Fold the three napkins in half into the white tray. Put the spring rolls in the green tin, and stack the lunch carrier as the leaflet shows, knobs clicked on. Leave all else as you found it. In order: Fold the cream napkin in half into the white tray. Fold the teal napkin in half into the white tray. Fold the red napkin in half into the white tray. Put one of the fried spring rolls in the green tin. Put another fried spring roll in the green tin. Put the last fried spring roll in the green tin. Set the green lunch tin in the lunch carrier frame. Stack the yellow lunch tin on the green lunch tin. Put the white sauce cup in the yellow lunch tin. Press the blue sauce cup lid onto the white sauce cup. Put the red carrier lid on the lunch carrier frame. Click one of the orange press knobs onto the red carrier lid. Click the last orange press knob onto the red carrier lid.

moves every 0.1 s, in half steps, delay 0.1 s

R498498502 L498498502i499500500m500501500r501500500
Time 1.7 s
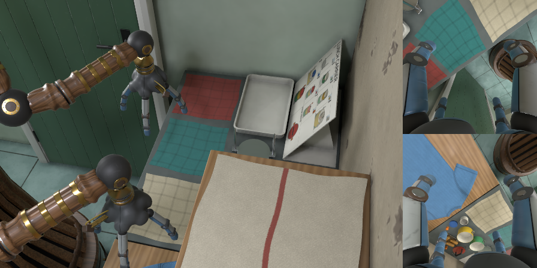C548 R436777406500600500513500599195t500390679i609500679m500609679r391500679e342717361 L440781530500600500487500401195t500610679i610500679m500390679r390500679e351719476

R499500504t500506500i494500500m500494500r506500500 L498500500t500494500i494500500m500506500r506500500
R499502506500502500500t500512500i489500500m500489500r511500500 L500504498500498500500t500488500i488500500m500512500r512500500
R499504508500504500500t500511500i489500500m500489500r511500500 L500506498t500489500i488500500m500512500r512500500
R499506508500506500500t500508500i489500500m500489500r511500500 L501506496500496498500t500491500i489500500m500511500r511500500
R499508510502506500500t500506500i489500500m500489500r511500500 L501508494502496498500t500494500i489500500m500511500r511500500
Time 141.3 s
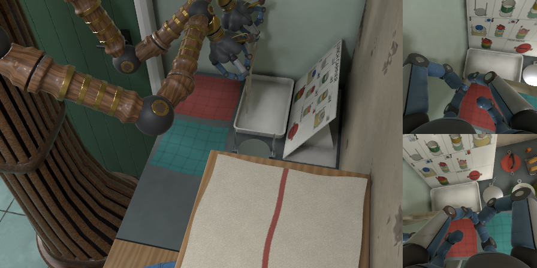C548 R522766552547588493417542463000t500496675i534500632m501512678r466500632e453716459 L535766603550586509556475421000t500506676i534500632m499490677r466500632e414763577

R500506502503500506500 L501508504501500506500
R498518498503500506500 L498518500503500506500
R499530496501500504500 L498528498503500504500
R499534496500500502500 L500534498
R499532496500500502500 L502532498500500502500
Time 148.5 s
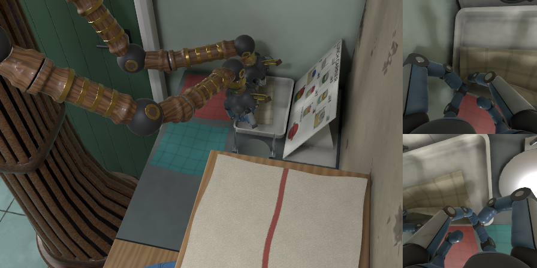C548 R524826555518598512409521465000t500495675i534500632m497511677r466500632e443731472 L540826606522592531561512422000t500506676i534500632m499490677r466500632e419761576

hold
hold
hold
Rt500489503m503507501
Rt500487503
Rt500488503m503508501
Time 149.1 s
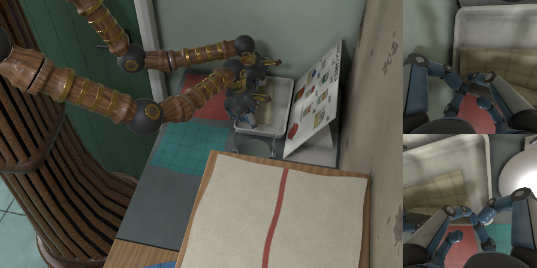C548 R524826555517598511408520465003t500490677i534500632m499512677r466500632e443731472 L539826606522592531561512422000t500506676i534500632m499490677r466500632e419761576

Rt500496499m500506501
hold
Rm500502501
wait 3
Rt500500501 Lt500497498m501504499
Lt500513503m501493501
hold
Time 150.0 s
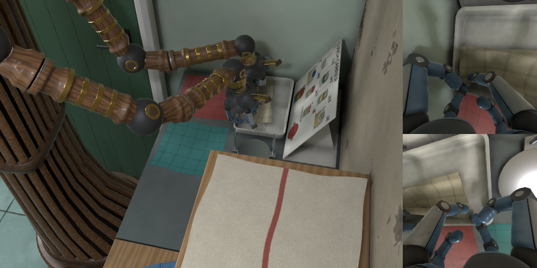C548 R524826555517598511408520465018t500483677i534500632m500520679r466500632e443731472 L540826607522592531561512422000t500506676i534500632m499490677r466500632e419761576

Lt500511502m501493501
Lt500501498m500494502
Lm500496501
hold
hold
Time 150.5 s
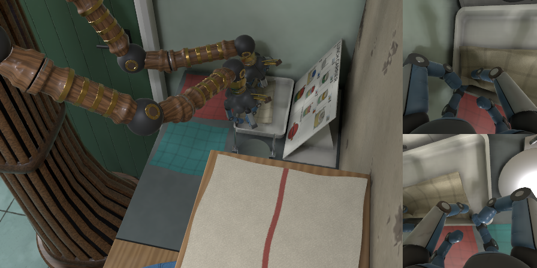C548 R524826555517598511408520465018t500483677i534500632m500520679r466500632e443731472 L540826607522592531561512422016t500517677i534500632m500481679r466500632e419761576

hold
Lt500501501
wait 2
R496484499500500498500 L496486499
R494472499499500496500 L494472497500500498500
R490462497499500494500e505494479 L489460493499500496500
R485456496 L485454494497500494500
R481450496500502498500 L479450493497498494500
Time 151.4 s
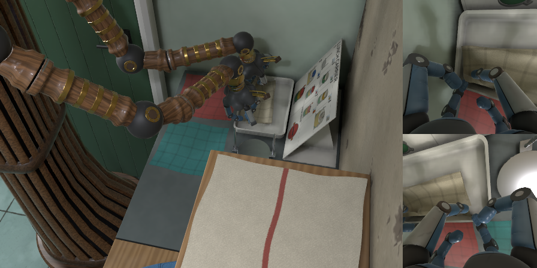C548 R523821555520597511409522465018t500483677i534500632m500520679r466500632e443731469 L539821606524592531561511422017t500517678i534500632m500480679r466500632e417762576

R475448495 L475450491495498495500
R469448494500504498500 L465450493494496497500
R461450493500508500500 L457450494494492497500
R453454492502510500500 L449452495492490497500
R451460492502512500500 L445458495490490497500
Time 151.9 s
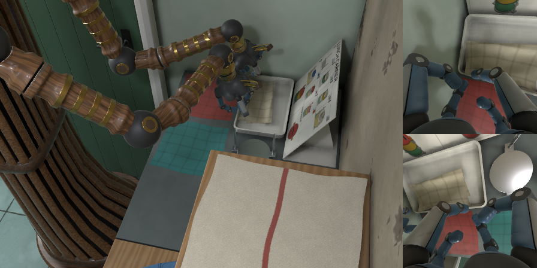C548 R516807554522597511408524469018t500483677i534500632m500520679r466500632e442732460 L531807604527592527564504424017t500517678i534500632m500480679r466500632e409765577

R449466493502514502500 L445466495490490499500
R451472492502512502500 L447472495490490501500
R459482493500510502500 L457480498490490501500
R469488494500508500500 L466486499492492501500
R481494496 L482492498
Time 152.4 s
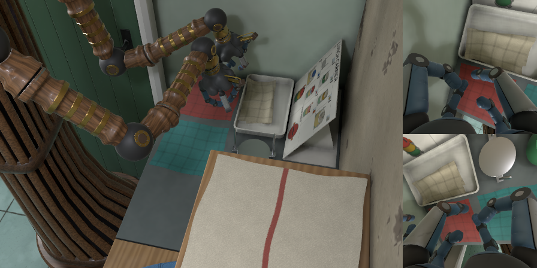C548 R504798552524597510405526480018t500483677i534500632m500520679r466500632e436737454 L517798603527594521571495430017t500517678i534500632m500480679r466500632e400768581

L492498499
hold
hold
Lt500511501m500493500
Lt500513501
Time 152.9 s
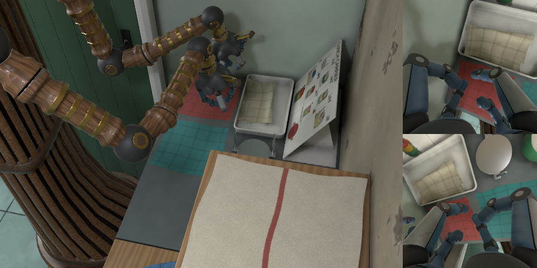C548 R502798552524597510405526482017t500483677i534500632m500520679r466500632e435738453 L515798603526594520572494431017t500517678i534500632m500480679r466500632e399769581

Lt500513501m500493500
Lt500512500m500493500
Lt500512500m500493499
Lt500512499m500493499
Lt500512499m500493499
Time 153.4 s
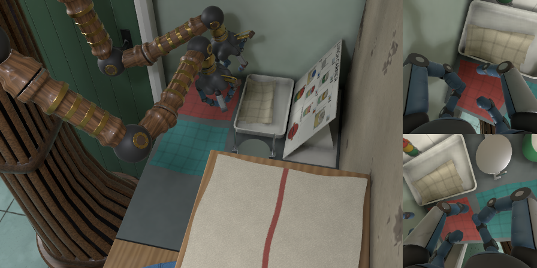C548 R502798552524597510405526482017t500483677i534500632m500520679r466500632e435738453 L515798603526594520572494431047t500537678i534500632m500470678r466500632e399769581

Lt500514499m500492500
Lt500512500m500490501
Lt500507500m500489501
Lt500503500m500489501
Lm500489501
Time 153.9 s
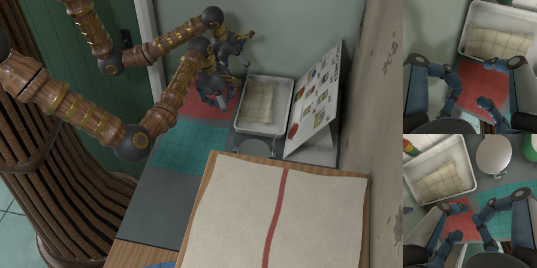C548 R502798552524597510405526482017t500483677i534500632m500520679r466500632e435738453 L515798603526594520572494431078t500556678i534500632m500458678r466500632e399769581

Rt500488501m500507500 Lt500502501m500489501
Lt500503501m500489500
Rt500487501m500507500
Rt500494499m500507500
Rm500507500
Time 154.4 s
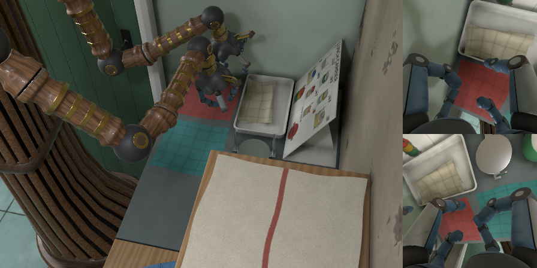C548 R502798552524597510405526482036t500471678i534500632m500526679r466500632e435738453 L515798603526594520572494431097t500559678i534500632m500442679r466500632e399769581

Rm500507500
hold
hold
hold
hold
R491498491500502502500 L504498497500502502500
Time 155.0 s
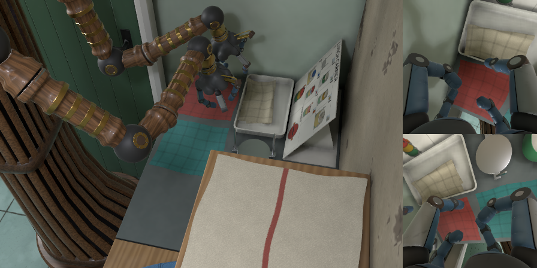C548 R502798552524597510405526482047t500468677i534500632m500535679r466500632e435738453 L515798603526594520572494431099t500559679i534500632m500440679r466500632e399769581

R484498484503506504500 L507500495499506504500
R479498479503508504500 L511500492499510506500
R476498473503510504500 L515500490499514508500
R471500467503514506500 L519504487497516510500
R467502464503514508500 L520508487497518510500
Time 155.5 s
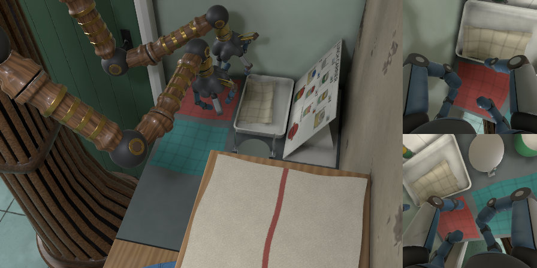C548 R498798548522597510404523488047t500468677i534500632m500535679r466500632e432741450 L518798602523596517567497426099t500559679i534500632m500440679r466500632e404767580

R463502461503516508500 L522510487497520510500
R460504457503518510500 L526512486498522512500
R460504455503518510500 L526514484498524512500
R459506453503518510500 L526516482495526511500
R455506451503520510500 L526518482495526511500
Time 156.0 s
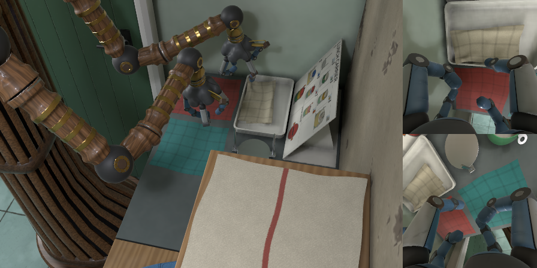C548 R488799537517598511401516504047t500468677i534500632m500535679r466500632e420748443 L525802598514598511551502414099t500559679i534500632m500440679r466500632e415763577

R453508450501522510500 L528520482497528510500
R455510447502522512500 L530522480497530508500
R455512447504524512500 L531526478495532507500
R454514446504526512500 L531528478495534507500
R455518447502524512500 L529530478495536507500
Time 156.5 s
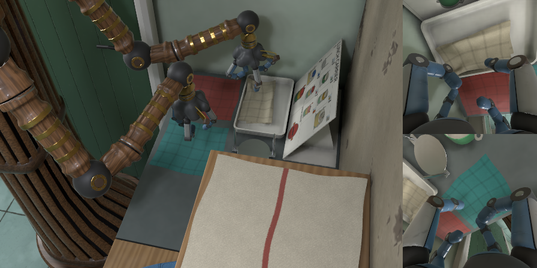C548 R476801523510599513404507525047t500468677i534500632m500535679r466500632e403757437 L533809592506600504524503403099t500559679i534500632m500440679r466500632e427757576

R459520451502522512500 L525532478497532506500
R462522455501518510500 L522534481497526504500
R466524460499512508500 L515536488496518503500
R471526463499508506500 L509536493498510500500
R476530469 L503534496
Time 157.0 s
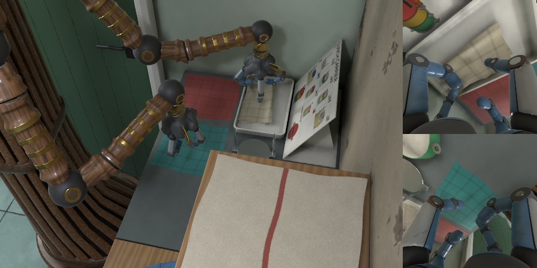C548 R465807511505599514410498543047t500468677i534500632m500535679r466500632e385763435 L540819587500600500497500400099t500559679i534500632m500440679r466500632e436752576

R478530475 L500534498
R485528482498500500500 L498530500
R490524487 L498524500
R493514493 L498512502
L498504500
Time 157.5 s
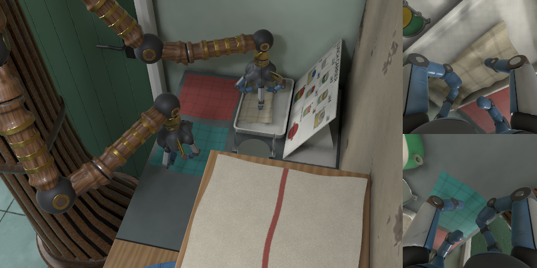C548 R461815504504599514411497545047t500468677i534500632m500535679r466500632e379762429 L541828586500600500496500400099t500559679i534500632m500440679r466500632e437751577

L498498500
hold
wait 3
R498500502
hold
R498498500
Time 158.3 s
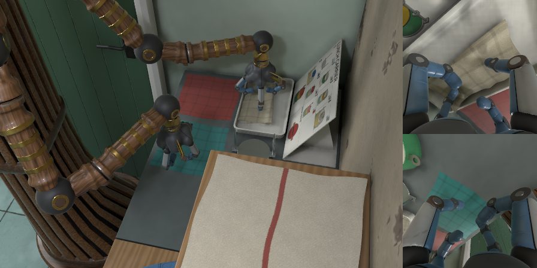C548 R461815504504599513411497545047t500468677i534500632m500535679r466500632e379762429 L541829587500600500496500400099t500559679i534500632m500440679r466500632e436752577

hold
hold
L498500500
L498504500
L498506500
L498506500
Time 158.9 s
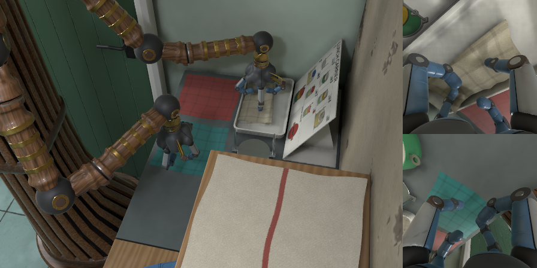C548 R461815504504599513411497545047t500468677i534500632m500535679r466500632e379762429 L541830587500600500496500400099t500559679i534500632m500440679r466500632e437751577

L498504500
L498504500
hold
hold
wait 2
L500502498
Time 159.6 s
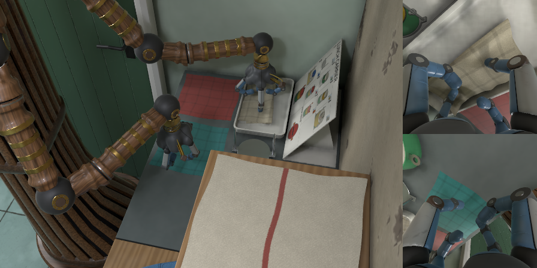C548 R461815504504599513411497545047t500468677i534500632m500535679r466500632e379762429 L541831587500600500496500400099t500559679i534500632m500440678r466500632e437751577

L502502498
L502502498
L502502498
L502502498
L502502498
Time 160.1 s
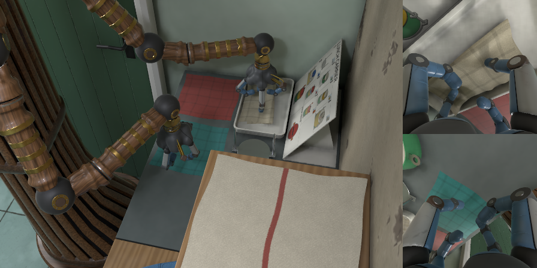C548 R461815504504599513411497545047t500468677i534500632m500535679r466500632e379762429 L542831586500600500496500400099t500559678i534500632m499440678r466500632e438751577

L502502498
L502502498
L502502498
L502502498
L502500498
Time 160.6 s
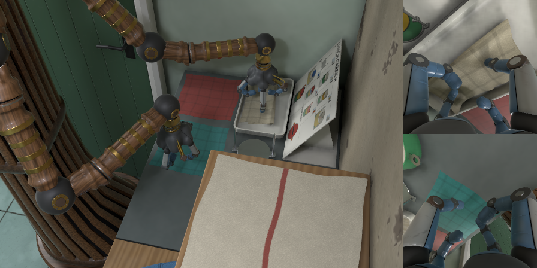C548 R461815504504599513411497545047t500468677i534500632m500535679r466500632e379762429 L543831585500600500496500400099t500559678i534500632m499440678r466500632e439750577

L502500498
L502502498
hold
hold
L498502500
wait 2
L498502498500502500500
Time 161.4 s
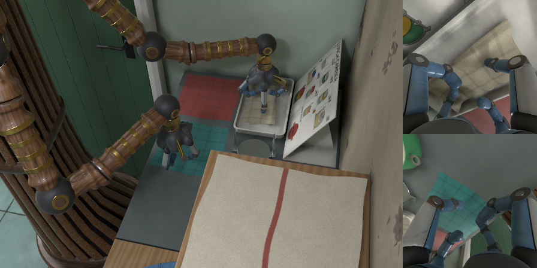C548 R461815504504599513411497545047t500468677i534500632m500535679r466500632e379762429 L544831585500600500496500400099t500559678i534500632m499440678r466500632e440749576

L497502496
L497502494498502500500
L497500492498502500500
L497502492500502500500
L497502494500504500500
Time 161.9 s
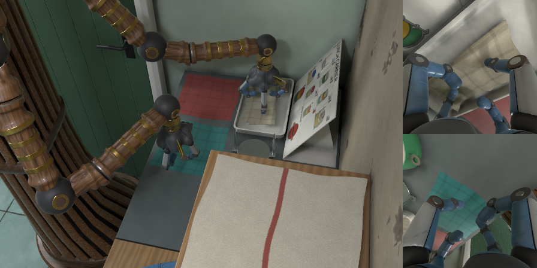C548 R461815504504599513411497545047t500468677i534500632m500535679r466500632e379762429 L544831583500600500494500400100t500559679i534500632m499440678r466500632e440749576

L497500494
L497500492498502500500
L499500492498502500500
L499500492
L497500492498504500500
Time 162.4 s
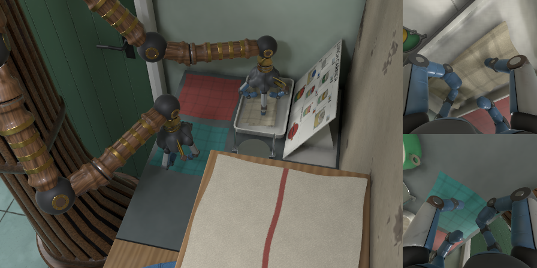C548 R461815504504599513411497545047t500468677i534500632m500535679r466500632e379762429 L544831582500600501492501400100t500559679i534500632m499440678r466500632e440749576

L497500494
L497502494
L497500494500502500500
L497496496
L498488498
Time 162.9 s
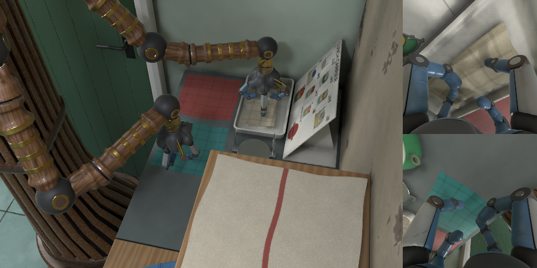C548 R461815504504599513411497545047t500468677i534500632m500535679r466500632e379762429 L544831580500600501489501401100t500559679i534500632m500440678r466500632e440749575

L494474499
L490464499
L492474499
hold
hold
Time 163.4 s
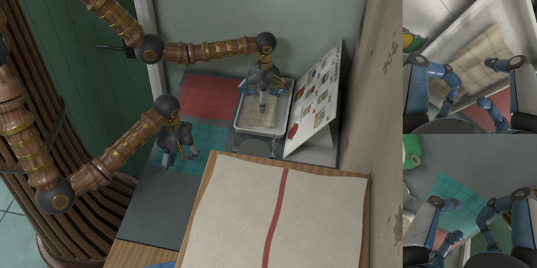C548 R461815504504599513411497545047t500468677i534500632m500535679r466500632e379762429 L543825580500600500489500401099t500559679i534500632m500440679r466500632e438750575

hold
hold
hold
hold
L498498502
L498498502
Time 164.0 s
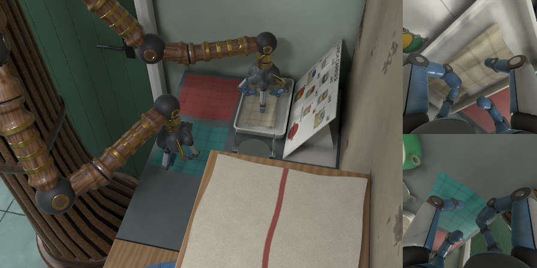C548 R461815504504599513411497545047t500468677i534500632m500535679r466500632e379762429 L543826580500600500489500401099t500559679i534500632m500440679r466500632e438750575

hold
hold
L483492494504500497500
L466488490510500497500
L454488486516500496500
L447488483518500496500
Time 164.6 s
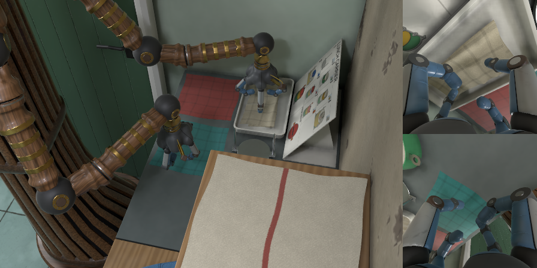C548 R461815504504599513411497545047t500468677i534500632m500535679r466500632e379762429 L540824579501600504489504401099t500559679i534500632m500440679r466500632e434753574

L448492485516500496500
L452496486512500498500
L458504487508500501500
L466510490504500499500
L475518495
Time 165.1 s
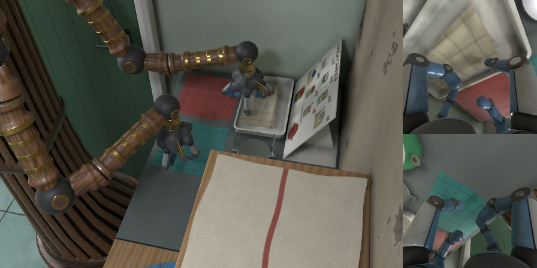C548 R461815504504599513411497545047t500468677i534500632m500535679r466500632e379762429 L527823575505599516489517402099t500559679i534500632m500440679r466500632e420760573

L484524498
L492522499
L496516499
L498510500
L498512500m501501502
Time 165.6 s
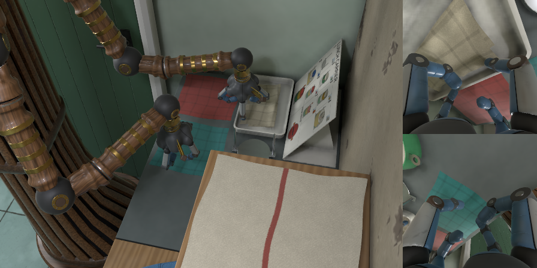C548 R461815504504599513411497545047t500468677i534500632m500535679r466500632e379762429 L524828575505598517490518402100t500559679i534500632m500440678r466500632e416762573

Lm501502502
Lm502505503
Lm503506503
Lm504507502
hold
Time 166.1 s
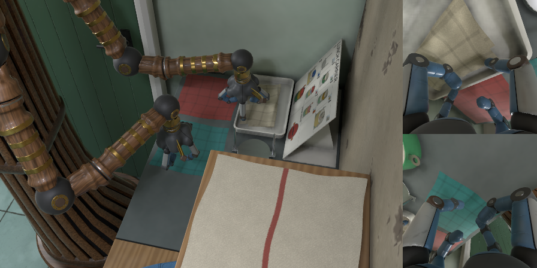C548 R461815504504599514411497545047t500468677i534500632m500535679r466500632e379762429 L524828575505598519490520402100t500559679i534500632m499440679r466500632e417762573

L498504502m505506500
L500496500494504503500m505506498
L504494499494514503500m505504497
L508494497497524504500m500499498
L510496497499528504500m497495500
